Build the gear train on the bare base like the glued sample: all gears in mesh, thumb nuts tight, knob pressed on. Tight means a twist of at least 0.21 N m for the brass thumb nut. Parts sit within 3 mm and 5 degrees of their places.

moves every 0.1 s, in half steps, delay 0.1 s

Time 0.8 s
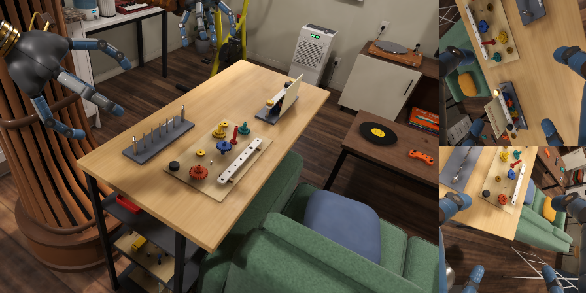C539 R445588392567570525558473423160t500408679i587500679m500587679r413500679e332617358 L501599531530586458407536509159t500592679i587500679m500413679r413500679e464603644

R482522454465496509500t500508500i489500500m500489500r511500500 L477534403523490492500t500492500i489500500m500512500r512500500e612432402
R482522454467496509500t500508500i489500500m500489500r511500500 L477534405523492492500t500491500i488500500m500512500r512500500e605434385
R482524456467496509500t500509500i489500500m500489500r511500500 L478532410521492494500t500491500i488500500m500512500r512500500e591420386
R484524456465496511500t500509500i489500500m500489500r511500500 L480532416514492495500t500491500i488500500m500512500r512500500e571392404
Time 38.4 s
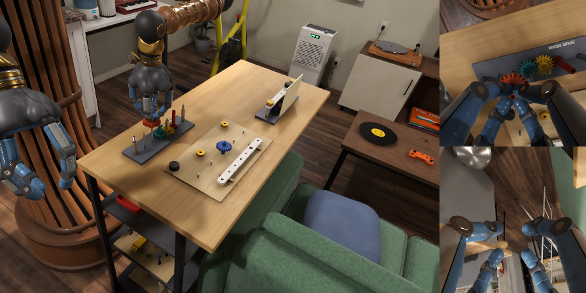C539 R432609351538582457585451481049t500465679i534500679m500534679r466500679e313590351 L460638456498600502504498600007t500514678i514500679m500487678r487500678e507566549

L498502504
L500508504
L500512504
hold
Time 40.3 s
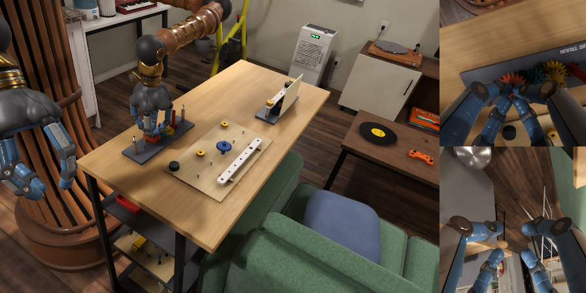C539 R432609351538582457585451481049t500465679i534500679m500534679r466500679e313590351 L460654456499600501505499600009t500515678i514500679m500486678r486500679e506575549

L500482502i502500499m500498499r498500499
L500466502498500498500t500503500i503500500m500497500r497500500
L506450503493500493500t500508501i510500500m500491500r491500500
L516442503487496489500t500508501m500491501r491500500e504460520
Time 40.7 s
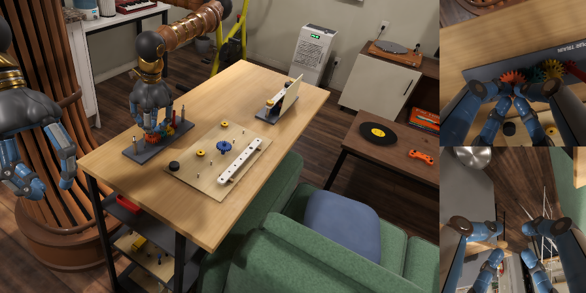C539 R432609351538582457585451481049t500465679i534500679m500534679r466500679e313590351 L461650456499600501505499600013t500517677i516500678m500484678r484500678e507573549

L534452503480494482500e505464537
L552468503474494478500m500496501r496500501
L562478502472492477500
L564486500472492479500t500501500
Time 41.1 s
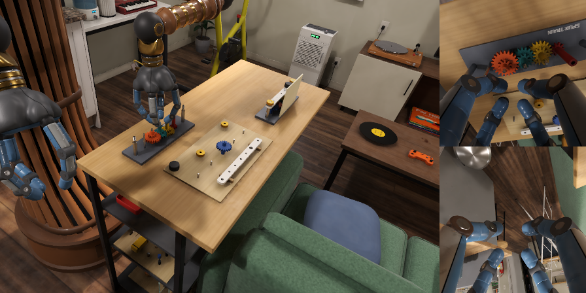C539 R432609351538582457585450481049t500465679i534500679m500534679r466500679e313590351 L468640456512598487502513599029t500525678i525500679m500476679r475500678e508566558

L564492500470492479500m500499500
L566496500472494479500e496518562
L566498500476494482500e495516554
L566500498483492488500e496520544
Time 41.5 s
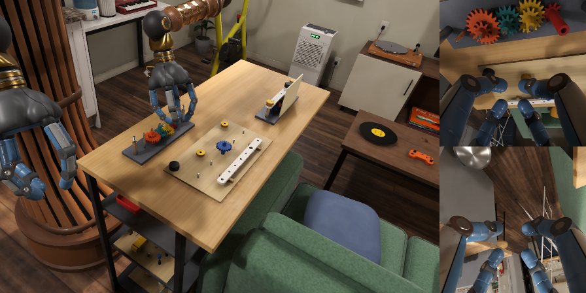C539 R432609351538582457585451481049t500465679i534500679m500534679r466500679e313590351 L484638454528590468500533594031t500526678i525500679m500474679r475500679e507568572

L568504498496492502500e498508526
L571504496507494513500e499494506
L571506495516494518500e502488480
L569508492522492522500e505486462
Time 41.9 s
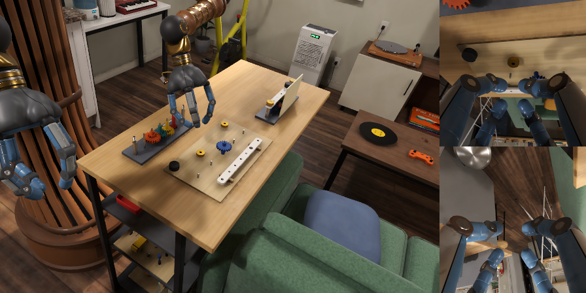C539 R432609351538582457585451481049t500465679i534500679m500534679r466500679e313590351 L499639453530589466495537593032t500526678i526500679m500474679r475500679e507569577

L569512494524492524500e505490450
L567516494524492524500e503498442
L561518494524492524500e502498436
L551526497524492522500
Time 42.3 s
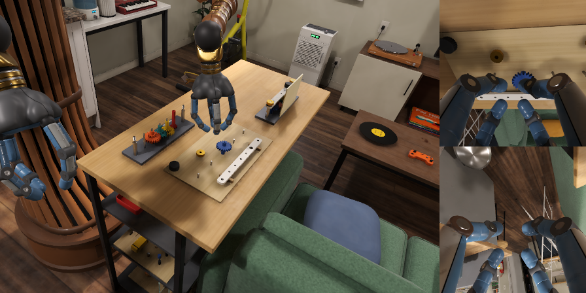C539 R432609351538582457585451481049t500465679i534500679m500534679r466500679e313590351 L514642452514598484485518597032t500526678i526500679m500474679r475500679e508567568

L534526497521494516500
L518524500513496511500
L506514503508498505500
hold
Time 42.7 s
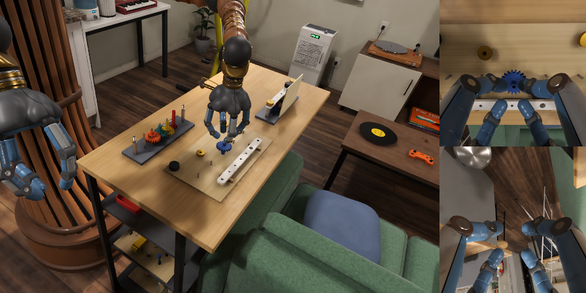C539 R432609351538582457585451481049t500465679i534500679m500534679r466500679e313590351 L522648451500600499479501598032t500526678i526500679m500474679r475500679e507569556

hold
hold
L500516502t500498500i498500500m500503500r503500500
L500532502t500496500i496500500m500505500r505500500
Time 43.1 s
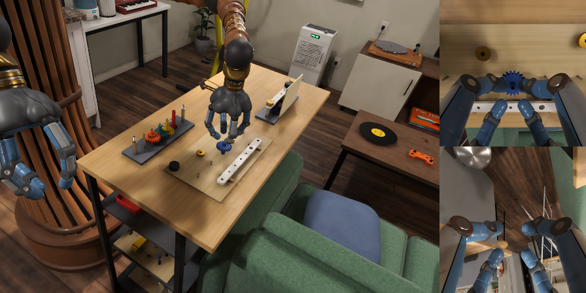C539 R432609351538582457585450481049t500465679i534500679m500534679r466500679e313590351 L522649452500600500479500598032t500526678i526500679m500474679r475500679e507569555

L500532504t500496500i496500500r505500500
L500520504t500496500i495500500m500505500r505500500
L498510502t500496500i495500500m500505500r505500500
L498502502t500496500i495500500m500505500r506500500
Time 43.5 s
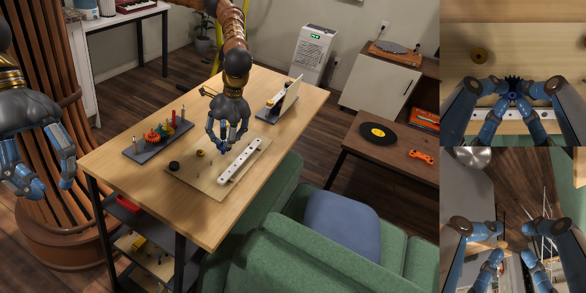C539 R432609351538582457585451481049t500465679i534500679m500534679r466500679e313590351 L522655452500600501479499598023t500521678i521500679m500479679r480500679e507573555

Lt500496501i495500500m500505500r506500500
Lt500496501i495500500m500506500r506500500
Lt500495500i495500500m500506500r506500499
Lt500494499i499500499m500504499r502500499
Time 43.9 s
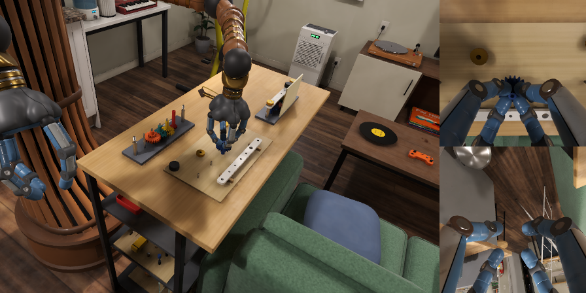C539 R432609351538582457585451481049t500465679i534500679m500534679r466500679e313590351 L522655452500600500479500598012t500516679i516500679m500485679r485500680e507573554

L500490504t500497498i496499497m500504497r505500497e500490496
L500478504t500495496i491500494m500509494r510500494
L498460502t500492495i486500493m500514492r514500492
L498452502
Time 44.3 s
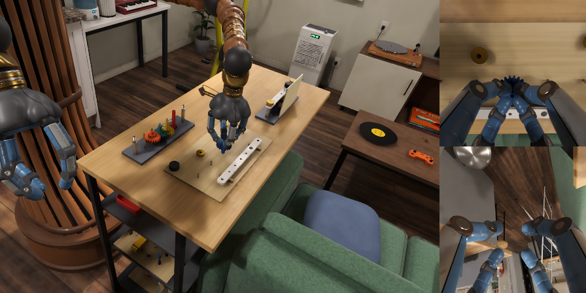C539 R432609351538582457585451481049t500465679i534500679m500534679r466500679e313590351 L522653452500600500479500598009t500514679i515500679m500486679r487500679e507571555

L500468504
L500490504
hold
hold
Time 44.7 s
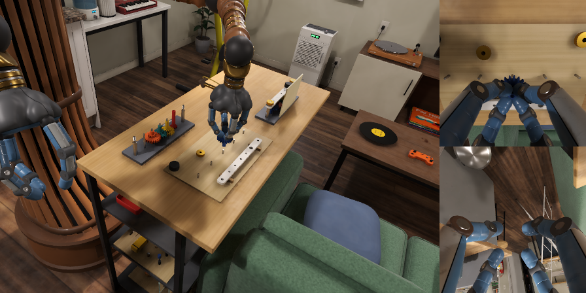C539 R432609351538582457585450481049t500465679i534500679m500534679r466500679e313590351 L522647452500600500479500598008t500514679i515500679m500486679r487500679e507568555

L490474503492500495500
L478448504483500488500e504472539
L453434506478502482500e503470555
L429436504474502478500e501478558
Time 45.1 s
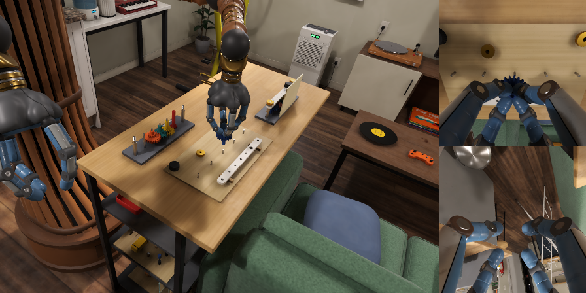C539 R432609351538582457585451481049t500465679i534500679m500534679r466500679e313590351 L520642451504600495479506597008t500514679i515500679m500486679r487500679e508565560

L413448502472502477500e497484550
L405460501474502479500e498492538
L400472501479502484500e499496514
L398478499485502489500e501494492
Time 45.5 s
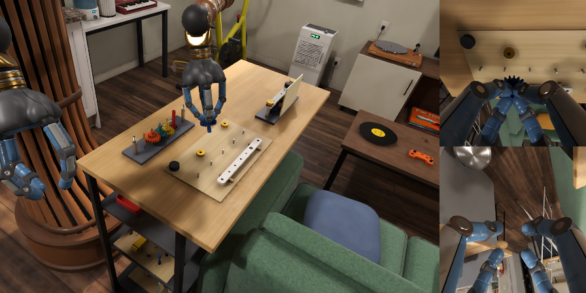C539 R432610351538582457585451481049t500465679i534500679m500534679r466500679e313590351 L503630451521594475483529594008t500514679i515500679m500486679r487500679e507561571

L398488499500502500500e502496460
L400488497513502511500e502486438
L400498495522504520500e497486419
L402502495528504525500e496496413
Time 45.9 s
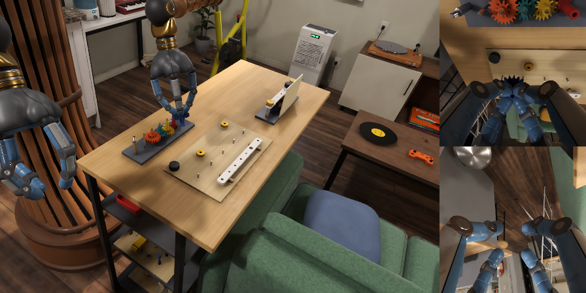C539 R432609351538582457585451481049t500465679i534500679m500534679r466500679e313590351 L481626450523593473485531594008t500514679i515500679m500486679r487500679e508558564

L408512496530502527500e494506415
L420522497530502527500
L444528497524502522500
L466528499517502516500
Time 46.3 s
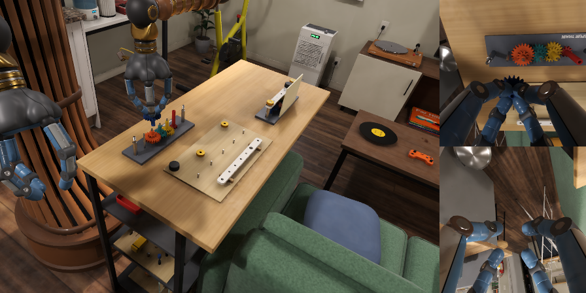C539 R432609351538582457585451481049t500465679i534500679m500534679r466500679e313590351 L460629449505600492483508598008t500514679i515500679m500486679r487500679e506559546

L484520503509502509500
hold
hold
Li487499493m501513493r513498493
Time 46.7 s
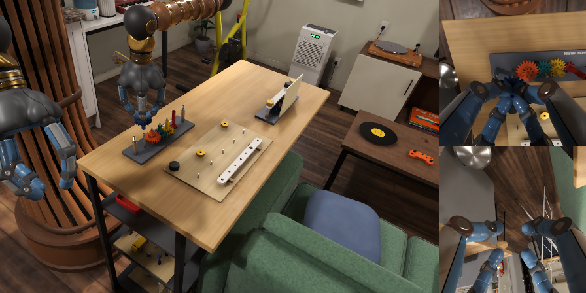C539 R432609351538582457585451481049t500465679i534500679m500534679r466500679e313590351 L455634449497600501484499599008t500514679i515500679m500486679r487500679e505562541

hold
L500502500500504500500
L500506500500506500500
L498512502500504500500
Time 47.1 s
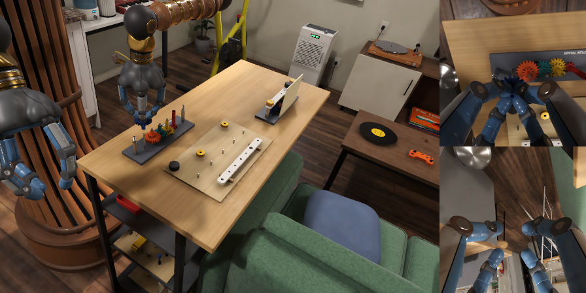C539 R432609351538582457585451481049t500465679i534500679m500534679r466500679e313590351 L455634449497600501485499599008t500514679i515500679m500486679r487500679e505562541

L498516504
L500514504
L500512504
L498512504
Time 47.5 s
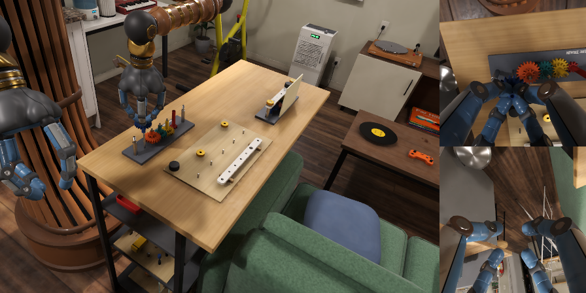C539 R432609351538582457585451481049t500465679i534500679m500534679r466500679e313590351 L455637448497600501487499599008t500514679i515500679m500486679r487500679e505564540

L498512502
L500508502
hold
hold
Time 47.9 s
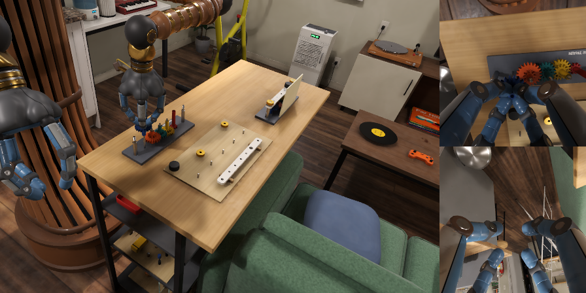C539 R432609351538582457585451481049t500465679i534500679m500534679r466500679e313590351 L455640448497600501487499599008t500514679i515500679m500486679r487500679e505566540

hold
L498538504e498514496
L498572502
L500562502
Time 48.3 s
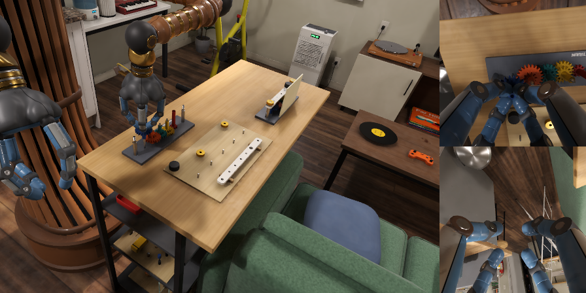C539 R432609351538582457585450481049t500465679i534500679m500534679r466500679e313590351 L455646449497600501487499599008t500514679i515500679m500486679r487500679e505567540

L500534502
L500518504
L500512504
L498506502
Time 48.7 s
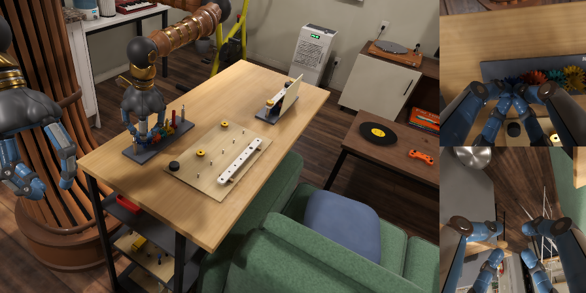C539 R432609351538582457585451481049t500465679i534500679m500534679r466500679e313590351 L455654449497600501487499599008t500514679i515500679m500486679r487500679e505573540

hold
Lr512500493
hold
Lt500494497i490499495m501510495r509500496
Lt500498499i497500498m500503498r503500498
L500498502t500501500i501500500m500499500r500499500
Lt500501500i501500500m500499500r499500500
L500492504t500502500i502500500m500498500r498500500
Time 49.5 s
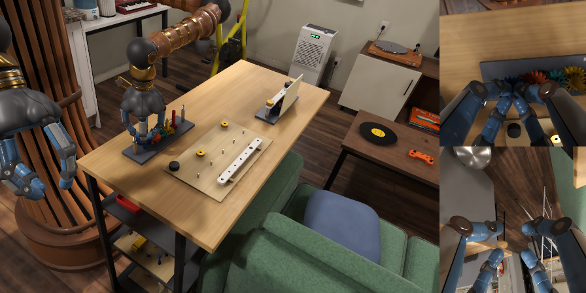C539 R432609351538582457585451481049t500465679i534500679m500534679r466500679e313590351 L455654449497600501487499599010t500515679i516500679m500485679r486500680e505574540

L500472504t500502500i502500500m500498500r498500500
L504452502498498498500t500505499i505500499m500494499r493500499e502468500
L528442501495498493500t500510500i510500500m500489500r489500500
L556444499489498491500t500514500i515500500m500485500r484500500
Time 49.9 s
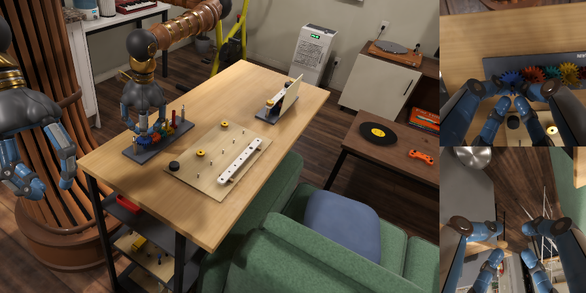C539 R432609351538582457585451481049t500465679i534500679m500534679r466500679e313590351 L457647448499600500486500599018t500519679i519500679m500482679r482500679e505570541

L578458499483498486500t500517500i517500500m500483500r482500500
L591476498480498482500t500515500i516500500m500484500r483500500e509484557
L597490497478498480500r489500500e507490559
L597496495478498480500e506502561
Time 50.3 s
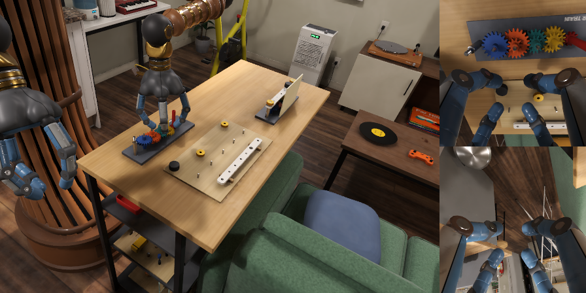C539 R432609351538582457585451481049t500465679i534500679m500534679r466500679e313590351 L475639447510599487486515598056t500539679i538500679m500463679r462500679e507564551

L597500497476496480500e505510559
Re504498498 L597502497476496480500e501514556
L597508497481498484500e500520548
L599510495487498489500e499520534
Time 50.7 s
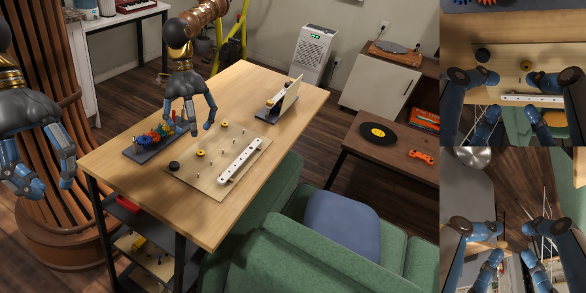C539 R432609351538582457585450481049t500465679i534500679m500534679r466500679e313590351 L497639445524593472487532594062t500541679i541500679m500459679r459500679e508565564

L599514493498496500500e499512506
L597520493509496511500e500508476
L595524491518498518500e501504450
L591528490524498520500
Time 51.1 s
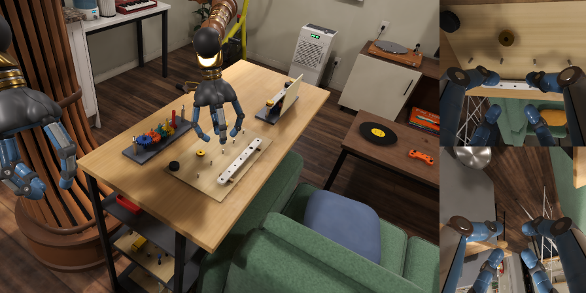C539 R432609351538582457585451481049t500465679i534500679m500534679r466500679e313590351 L519643443521594475484529594062t500541679i542500679m500459679r459500679e508568567

L579536491526498521500
L567542494524498520500
L546542498520496518500
L524540500517498512500
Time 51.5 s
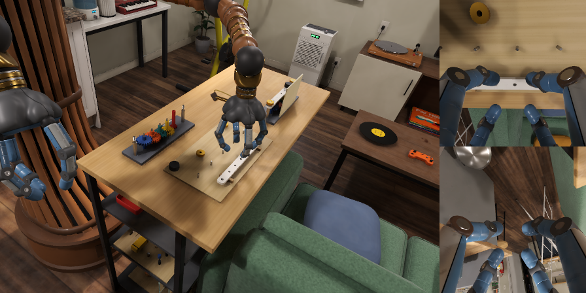C539 R432609351538582457585451481049t500465679i534500679m500534679r466500679e313590351 L536652442504600493479507598062t500541679i542500679m500459679r459500679e507570550

L508528501512498505500
L502510502
L500498504500500498500
hold
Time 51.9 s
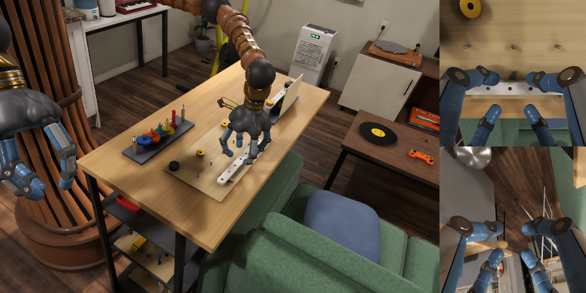C539 R432609351538582457585451481049t500465679i534500679m500534679r466500679e313590351 L538657442500600500478500598062t500541679i542500679m500459679r459500679e505574541

L500500502t500498500i499500500m500501500r501500500
L500512502t500494500i495500500m500505500r505500500e497504492
L498526502e497508488
L498528502t500494500i495500500m500505500r505500500
